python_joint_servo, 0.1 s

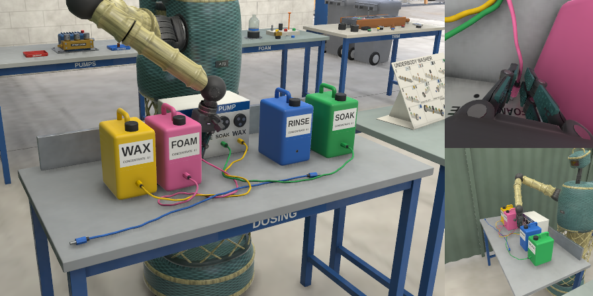R joints 124 49 34 128 94 69 68, 533 -303 62, -14 -21 -97, -2 -98 21, 16. Torso joints 694. Base. Camera 2029 -1114 719, -80 49 -35, 52 85 1
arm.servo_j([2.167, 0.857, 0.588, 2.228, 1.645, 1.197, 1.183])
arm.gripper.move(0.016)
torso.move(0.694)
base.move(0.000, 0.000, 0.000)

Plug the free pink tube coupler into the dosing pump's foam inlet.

arm.servo_j([2.169, 0.860, 0.584, 2.239, 1.641, 1.197, 1.192])
arm.gripper.move(0.000)
